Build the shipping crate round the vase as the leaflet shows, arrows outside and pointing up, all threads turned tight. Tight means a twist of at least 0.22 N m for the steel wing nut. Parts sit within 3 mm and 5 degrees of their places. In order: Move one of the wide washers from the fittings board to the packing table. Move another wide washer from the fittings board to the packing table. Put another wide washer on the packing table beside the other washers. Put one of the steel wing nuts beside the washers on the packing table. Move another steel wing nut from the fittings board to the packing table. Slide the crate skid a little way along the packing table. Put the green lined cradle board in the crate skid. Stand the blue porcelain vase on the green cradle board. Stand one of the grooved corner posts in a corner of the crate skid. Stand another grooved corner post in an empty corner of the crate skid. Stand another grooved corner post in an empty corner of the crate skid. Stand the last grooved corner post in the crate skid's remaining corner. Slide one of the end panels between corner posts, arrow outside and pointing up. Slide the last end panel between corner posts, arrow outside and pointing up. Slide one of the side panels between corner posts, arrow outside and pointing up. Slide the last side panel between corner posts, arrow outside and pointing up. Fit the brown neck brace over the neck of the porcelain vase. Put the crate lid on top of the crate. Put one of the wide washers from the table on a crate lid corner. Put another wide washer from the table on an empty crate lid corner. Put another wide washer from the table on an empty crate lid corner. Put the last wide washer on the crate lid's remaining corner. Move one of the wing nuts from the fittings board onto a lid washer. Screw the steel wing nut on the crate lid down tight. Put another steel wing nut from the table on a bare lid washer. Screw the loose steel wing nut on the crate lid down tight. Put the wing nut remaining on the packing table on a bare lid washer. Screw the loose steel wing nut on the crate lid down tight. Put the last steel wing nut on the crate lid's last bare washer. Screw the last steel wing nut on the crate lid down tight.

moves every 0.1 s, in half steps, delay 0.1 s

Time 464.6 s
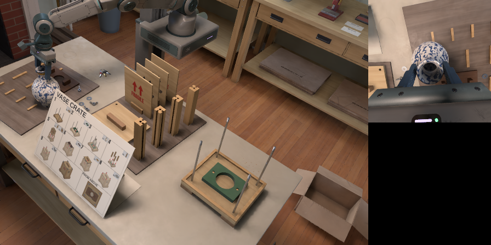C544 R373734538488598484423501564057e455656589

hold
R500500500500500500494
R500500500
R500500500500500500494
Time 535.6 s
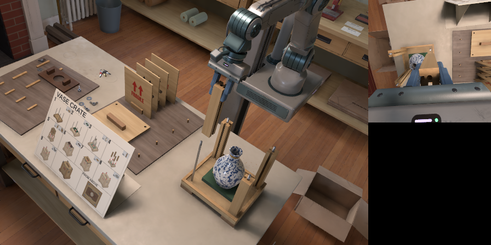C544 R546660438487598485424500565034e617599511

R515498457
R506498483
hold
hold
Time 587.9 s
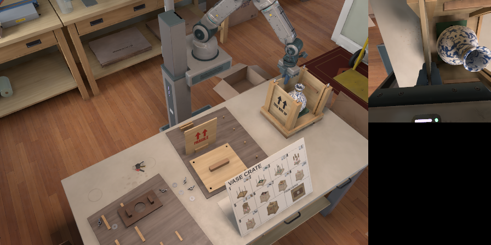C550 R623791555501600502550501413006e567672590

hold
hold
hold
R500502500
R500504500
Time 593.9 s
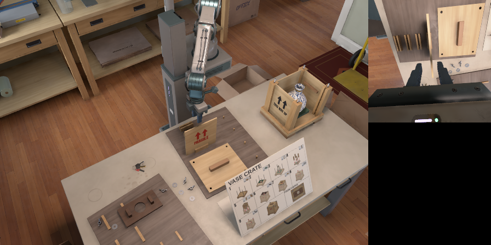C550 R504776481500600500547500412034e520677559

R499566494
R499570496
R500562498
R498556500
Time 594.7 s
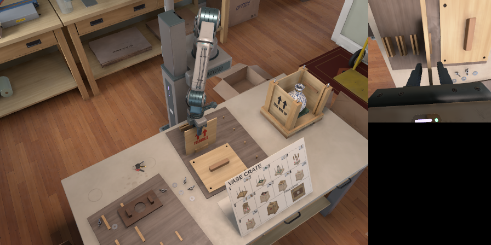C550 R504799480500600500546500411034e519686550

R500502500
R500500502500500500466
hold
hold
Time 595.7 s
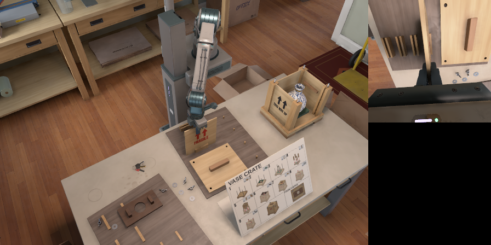C550 R504799481500600501546501411006e519686550

R502422500
R500406500
R498396500
R500390500
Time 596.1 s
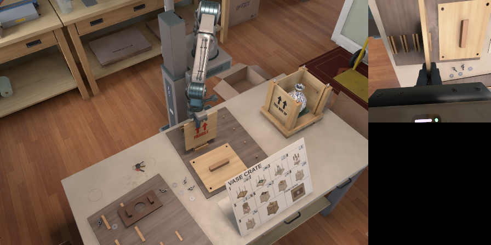C550 R504785480500600500547500412006e519680555

R500390502
R500390500
R500392500
R504394501
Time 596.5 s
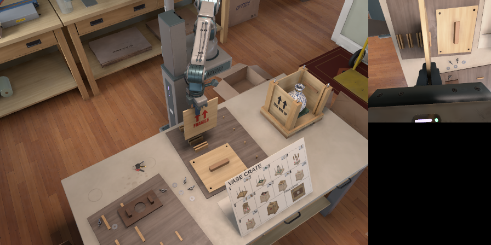C550 R504761480500600500547500412006e519673563

R509398504
R520410507
R532426513
R548442519
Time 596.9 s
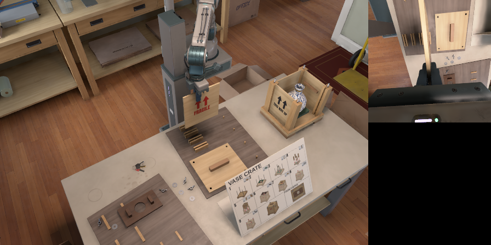C550 R506740481500600500547500412006e520670568

R564456523
R578472530
R589486533
R596494538
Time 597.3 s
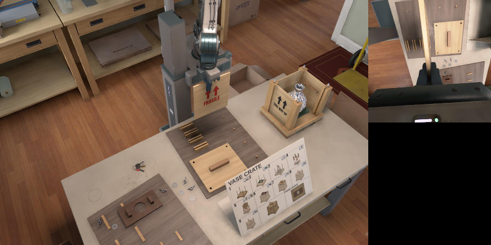C550 R521730486500600500547500412006e526665576

R599498539
R601500541
R603500542
R603498540500498500500
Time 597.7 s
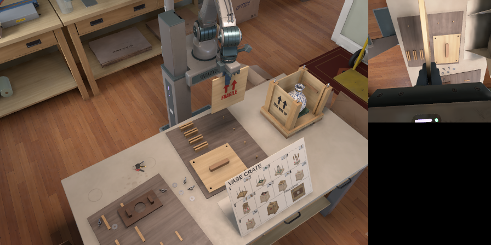C550 R542730495499600500547501412006e531662583

R603498540
R603500540
R605500540
R603498540
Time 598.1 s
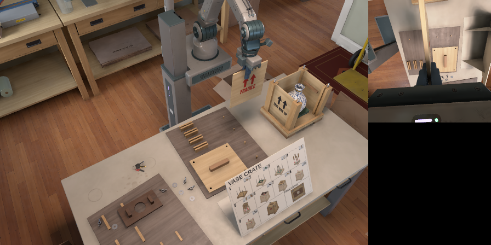C550 R564730503499600500547501412006e537661586

R600498539500498498500
R603500540
R605500542
R603500540
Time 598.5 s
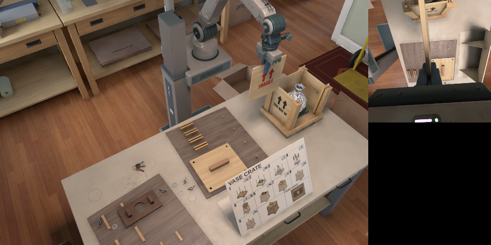C550 R583730510500600500548500412006e542662588

R600498539
R603498540
R605498542
R603500542500498500500
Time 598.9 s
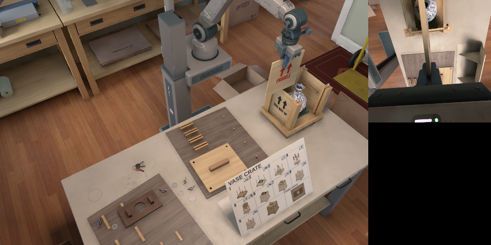C550 R605730518500600500548500412006e551665588

R601500541
R598500537
R591500535
R567500527
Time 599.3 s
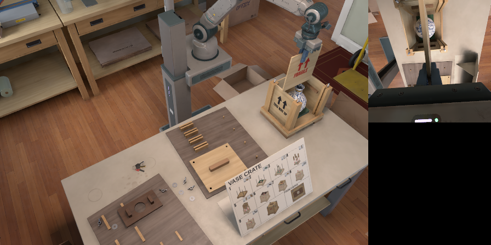C550 R627730526499600500549501413006e562671586

R541498516
R517498508
hold
hold
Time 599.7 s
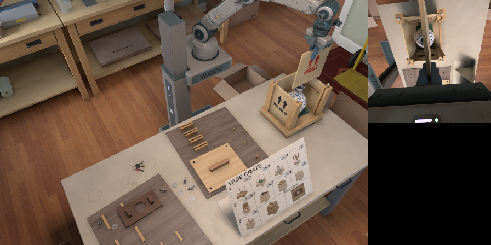C550 R637730530499600500549501413006e569675586

R500498500
hold
R501498498
R506500490
R513500478
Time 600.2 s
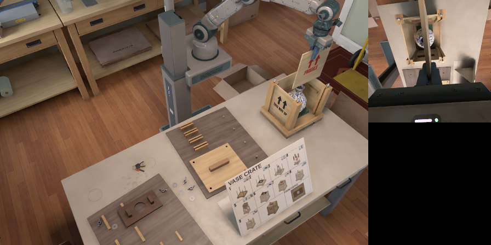C550 R637730530499600500549501413006e569676586

R527502460500498500500
R536506448
R533516452
R525526467
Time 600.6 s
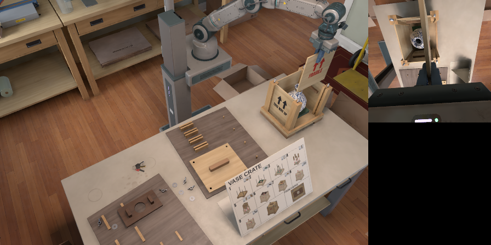C550 R642730523499600500550501413006e576685578

R512530483
R504532493
R500524498
R500512500
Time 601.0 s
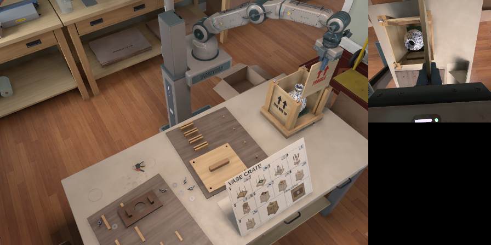C550 R645737518499600500550501413006e579693574

R500504500
hold
hold
hold
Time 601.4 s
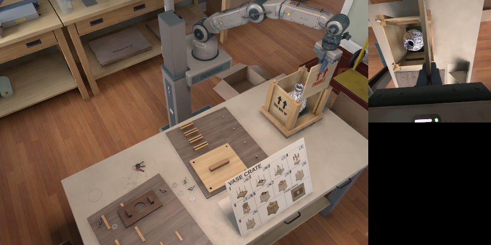C550 R646739518499600500550501413006e579693574

hold
hold
R499498502
hold
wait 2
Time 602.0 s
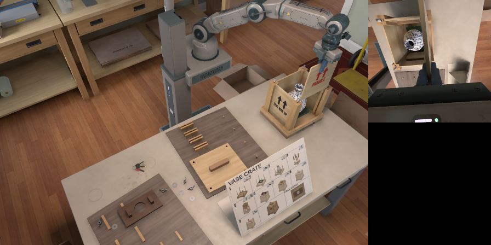C550 R645739518499600500550501413006e579692574

R500500500
R500502500
R500506500
R500510500
R498508500
R498506500
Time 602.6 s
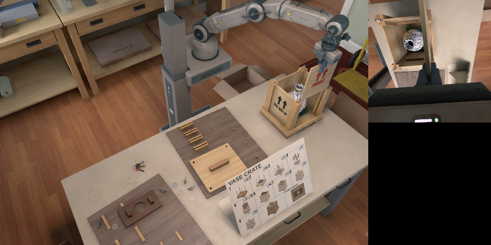C550 R645740518499600500550501413006e579692575

hold
hold
hold
hold
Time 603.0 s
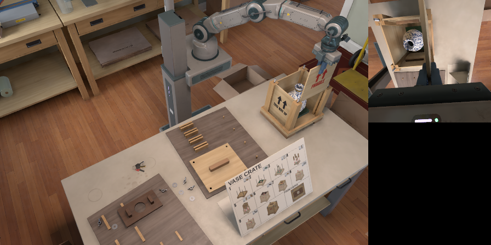C550 R645741518499600500550501413006e579692575

R500510500
R500526500
R498548500
R498566499502500500500
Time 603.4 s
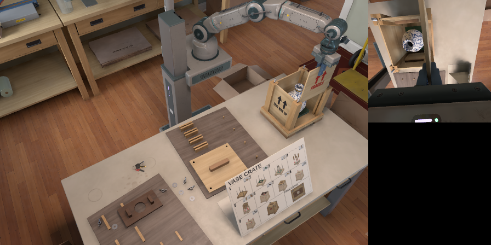C550 R645745518499600500550501413006e579691575

R498582499
R500590498
R500594500
R500596502
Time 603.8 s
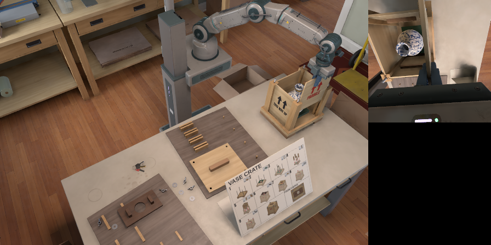C550 R645763517500600501550501413006e579692574

R500598500
R500596500
R500586500
R500570500
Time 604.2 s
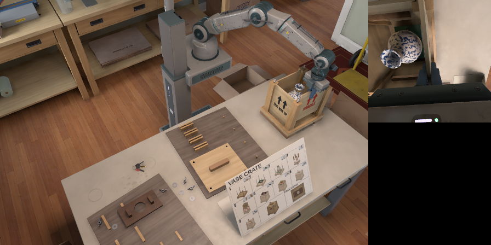C550 R645783518499600501549501413006e581697573

R500544500
R500520500
hold
R500500500
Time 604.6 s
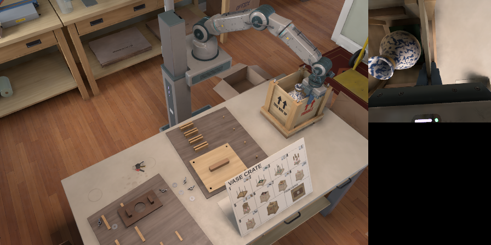C550 R645792518500600501549501413006e583700571

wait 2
R500500498
R500502498
R500504500
R500506500500498500520
R500504500
hold
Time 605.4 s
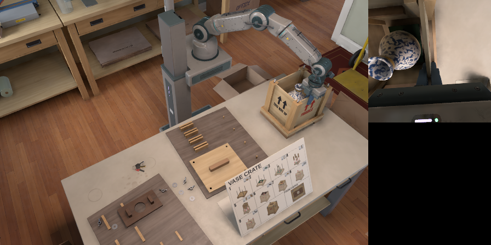C550 R645792518500600501550501413014e583701571

hold
hold
R500490500
R500476500
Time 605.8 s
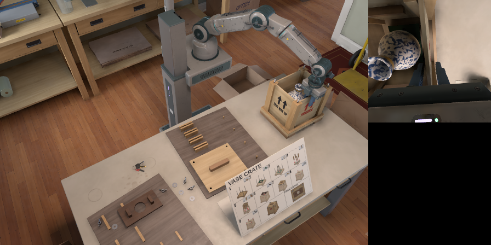C550 R645793518500600501550501413026e583701571

R498450500
R496432499
R486424493
R471430485
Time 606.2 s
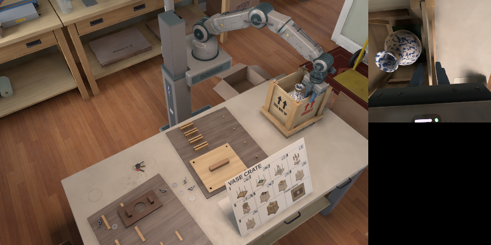C550 R645783517500600501550501414026e582697572

R449448471
R429468462500500502540
R415482457500498502540
R412486454500498500540
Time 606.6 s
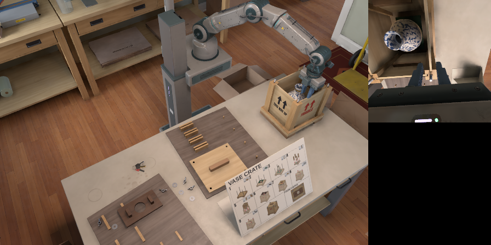C550 R635772512499600501550501414043e575690572

R407490451498498500540
R405492450499498502540
R405494450499498502512
R404494448
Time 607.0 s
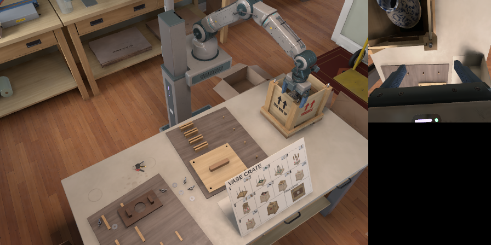C550 R613770501499600500552501415110e562683568

R400494449500498502500
R400492447
R402492448499498502500
R405494450
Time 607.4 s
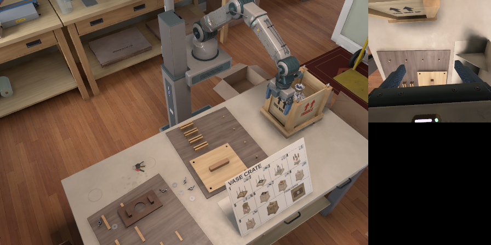C550 R592768490498600500553501415110e553681564

R405494450499498502500
R405494450
R405494450500498500500
R407492449500498500500
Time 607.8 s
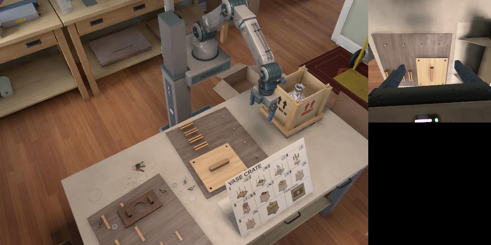C550 R575767481497600499554501416110e547681561

R405492450499498502500
R405492450499498502500
R403494450
R402494448498498500500
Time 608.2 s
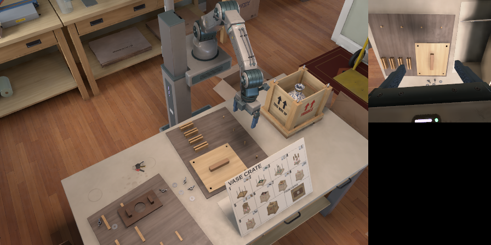C550 R555766470497600498555501417110e539684555

R407494449
R416494455499498502500
R440494468
R464496480
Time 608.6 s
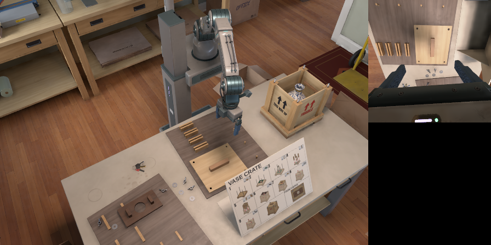C550 R535764460496600498556500417110e530689548

R483498492500498500500
hold
R500500500500500500500
hold
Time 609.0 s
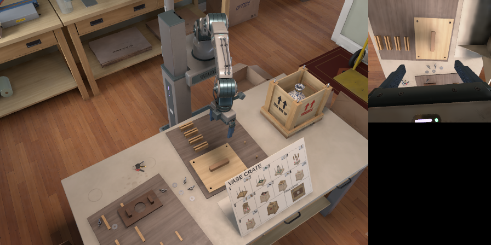C550 R530764458496600498557500418110e528692546

hold
B495500500
B487500500
B477500500
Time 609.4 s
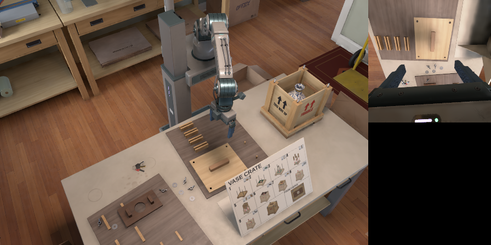C550 R530764457496600497557500418110e527692546

B467500500
B458500500
B451500500
B444500500
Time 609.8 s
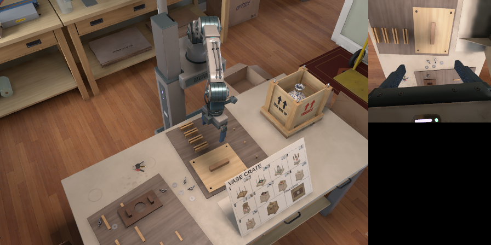C550 R519764451496600497557500418110e516691540

B439500500
B434500500
B431500500
B429500501
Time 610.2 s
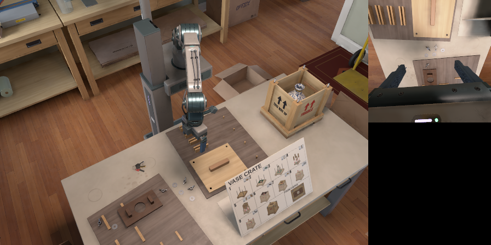C550 R497764438496600497557500418110e495691527

B428500501
R500500500 B429500501
B432500500
B436500500
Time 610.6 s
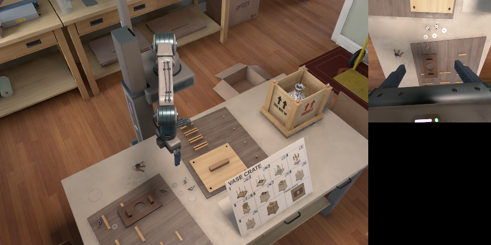C550 R468764420496600498557500418110e463692508

B440500500
B446500500
B453500500
B462500500
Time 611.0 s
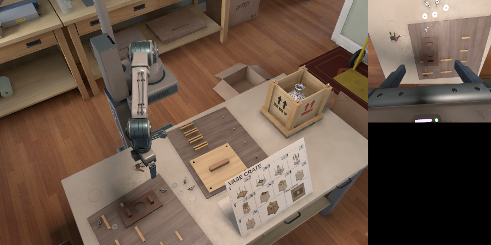C550 R447764408496600498557500418110e443692496

B471500500
B480500500
B489500500
hold
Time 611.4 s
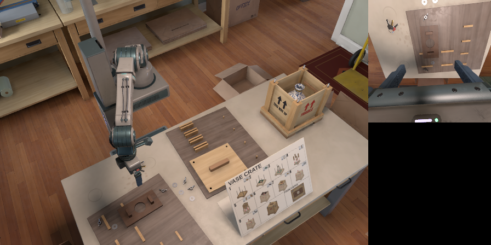C550 R437764402496600498557500418110e435692491

hold
hold
hold
R500502500
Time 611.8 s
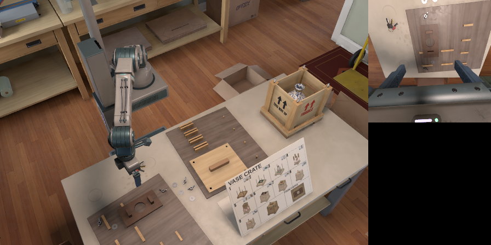C550 R437764402496600498557500418110e435692491

R500512500
R500526500
R500550498
R499572496
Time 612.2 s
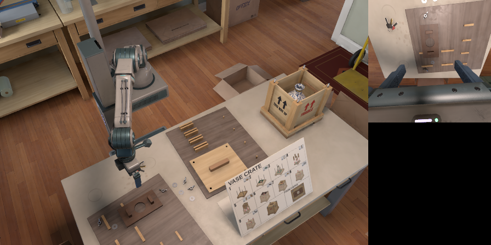C550 R437768402496600498557500418110e435693490

R499590496
R499596496
R499598496
R499596496
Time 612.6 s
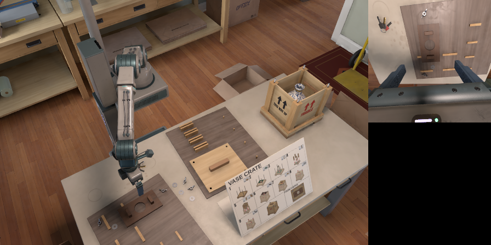C550 R437784401496600498557501418110e435698487

R499598496
R501598496
R501592496
R501582496
